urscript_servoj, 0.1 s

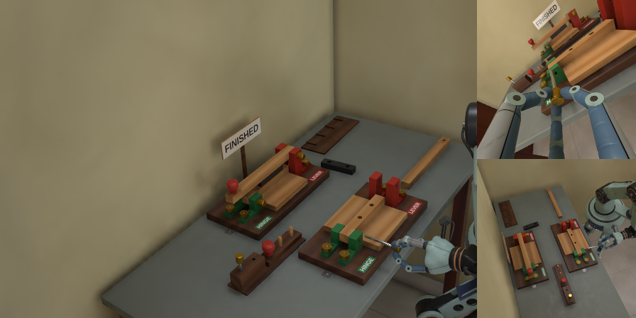R joints -67 35 137 -78 87 -24, 278 162 91, 79 -56 -24, -40 -19 -90, 15, tips 0 -15 146, 13 8 146, -14 8 146. Torso joints 181. Base. Camera 517 1391 1150, 11 -85 -52, -99 -7 -9
servoj([-1.1676, 0.6079, 2.3971, -1.3647, 1.5127, -0.4233])
rq_move(228)
set_thumb([0.000, -0.015, 0.146])
set_index([0.013, 0.008, 0.146])
set_middle([-0.014, 0.008, 0.146])
set_torso([0.181])
set_base([0.000, 0.000, 0.0000])

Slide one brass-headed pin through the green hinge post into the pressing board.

servoj([-1.1412, 0.6605, 2.3923, -1.3959, 1.4957, -0.3775])
rq_move(227)
set_thumb([0.000, 0.009, 0.131])
set_index([-0.017, -0.010, 0.122])
set_middle([0.017, -0.010, 0.121])
